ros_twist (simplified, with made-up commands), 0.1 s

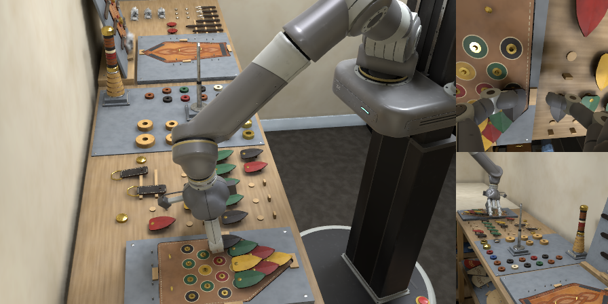R 585 172 34, -18 -8 -98, -21 -97 12, 39, tips 0 -32 156, 30 124 157, 0 31 160, -30 121 160. Base. Camera 864 953 861, -30 -75 -59, -93 36 2

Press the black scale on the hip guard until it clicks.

twist: {linear: {x: -0.002, y: 0.002, z: -0.057}, angular: {x: 0.00, y: 0.00, z: 0.00}}
gripper: {position: 0.040}
thumb: {thumb_x: 0.000, thumb_y: 0.000, thumb_z: 0.000}
index: {index_x: 0.000, index_y: 0.000, index_z: 0.000}
middle: {middle_x: 0.000, middle_y: 0.000, middle_z: 0.000}
ring: {ring_x: 0.000, ring_y: 0.000, ring_z: 0.000}
cmd_vel: {linear: {x: -0.001, y: 0.000}, angular: {z: 0.01}}
